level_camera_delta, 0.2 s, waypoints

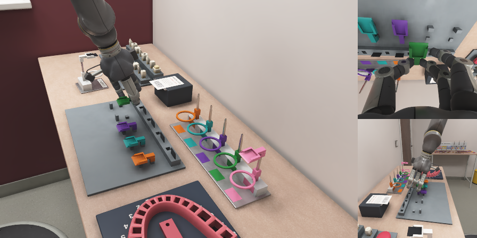R -129 488 850, 29 94 19, -44 -5 90, 9, tips 0 -19 176, 30 38 178, 0 13 178, -30 38 178. Base. Camera 1463, 2 56 83, 100 -4 0

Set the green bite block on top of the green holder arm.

R539489467500500500491t500506498i500500500m500490496r500500500 B500500500
